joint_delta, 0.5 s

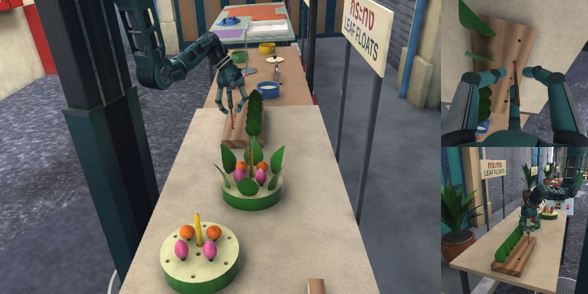R joints -81 0 102 -39 -93 -105, 199 294 122, 0 0 -100, -100 -1 0, 34, tips 0 -25 152, 22 13 153, -22 13 152. Torso joints 839. Base. Camera 690 -760 629, -40 77 -50, 90 42 -8

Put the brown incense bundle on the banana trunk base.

R501494506500500500474t500514496i484490494m516491494 B500500500
